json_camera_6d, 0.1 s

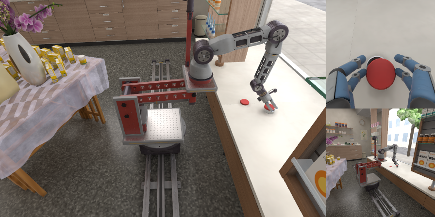R 855 -26 1426, 70 56 44, -6 66 -75, 64, tips 18 -41 146, 18 40 146, -18 42 146, -18 -42 147. Base. Camera 1035, -4 -75 -66
{"arm": {"position": [0.855, -0.026, 1.426], "rotation": [0.712, -0.501, -0.492, -0.059, 0.656, -0.753], "gripper": 0.064, "thumb": [0.018, -0.041, 0.146], "index": [0.018, 0.040, 0.146], "middle": [-0.018, 0.042, 0.146], "ring": [-0.018, -0.042, 0.147]}, "base": [0.000, 0.000, 0.000]}

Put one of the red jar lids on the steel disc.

{"arm": {"position": [0.873, -0.025, 1.438], "rotation": [0.713, -0.507, -0.485, -0.039, 0.662, -0.749], "gripper": 0.064, "thumb": [0.018, -0.041, 0.146], "index": [0.018, 0.040, 0.146], "middle": [-0.018, 0.031, 0.145], "ring": [-0.018, -0.030, 0.146]}, "base": [0.000, 0.000, 0.000]}
